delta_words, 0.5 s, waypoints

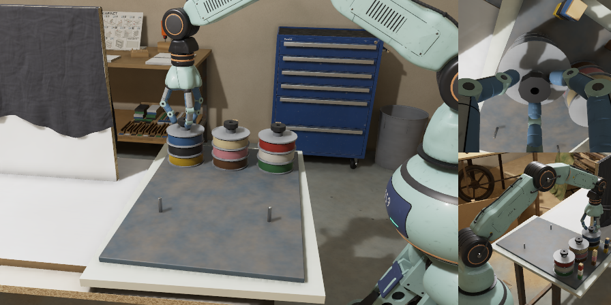R -114 366 1044, 1 100 0, 99 -1 -17, 42, tips 0 -29 147, 25 15 147, -26 15 147. Base. Camera 554, 1 41 91, 100 -2 0

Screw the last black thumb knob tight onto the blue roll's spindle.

R near 1 ccw 57 open 1t500501500i500500500m500500499
